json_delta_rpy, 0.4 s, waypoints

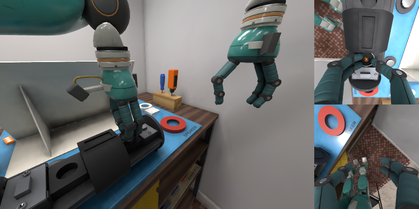R 415 -254 986, -1 0 -100, -23 -97 0, 66, tips 0 -42 145, 12 41 147, -12 41 147. L 429 25 916, 3 -2 -100, 82 57 1, 18, tips 0 19 146, 12 -17 146, -12 -17 146. Base. Head -9 23. Camera 199 -15 1077, 91 -15 -39, -16 -99 0

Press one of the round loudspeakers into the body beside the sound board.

{"right": {"position": {"x": 0.6, "y": -0.2, "z": -0.1}, "rotation": {"roll": 0.0, "pitch": 0.3, "yaw": 0.4}, "grip": 0.53, "thumb": {"thumb_x": 0.0, "thumb_y": -0.2, "thumb_z": 0.0}, "index": {"index_x": 0.0, "index_y": 0.6, "index_z": 0.0}, "middle": {"middle_x": 0.0, "middle_y": 0.3, "middle_z": 0.0}}, "left": {"position": {"x": 0.3, "y": 0.3, "z": -9.9}, "rotation": {"roll": 0.1, "pitch": 0.0, "yaw": 0.0}, "grip": 0.17, "thumb": {"thumb_x": 0.0, "thumb_y": -0.2, "thumb_z": 0.2}, "index": {"index_x": 0.0, "index_y": -3.2, "index_z": 2.2}, "middle": {"middle_x": 0.0, "middle_y": -3.2, "middle_z": 1.4}}}
